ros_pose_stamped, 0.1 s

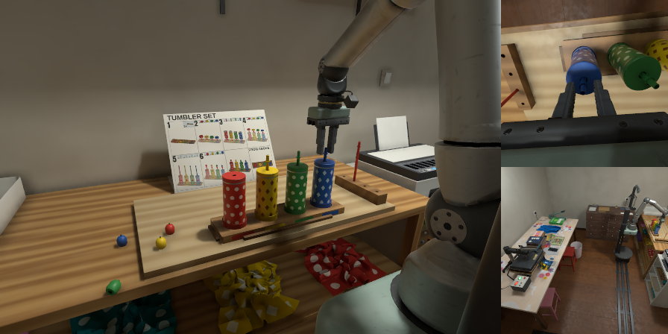R 458 -74 210, 0 0 -100, 1 100 0, 26. Base. Camera -148 447 419, 86 -40 -33, -42 -91 1
pose: {position: {x: 0.4578, y: -0.0738, z: 0.2095}, orientation: {x: 0.003, y: 1.000, z: -0.001, w: 0.001}}
gripper: {position: 0.0261}
base: {forward: 0.0000, left: 0.0000, turn_left: 0.000}

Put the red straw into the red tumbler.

pose: {position: {x: 0.4578, y: -0.0738, z: 0.2175}, orientation: {x: 0.003, y: 1.000, z: 0.000, w: 0.002}}
base: {forward: 0.0000, left: 0.0001, turn_left: 0.000}
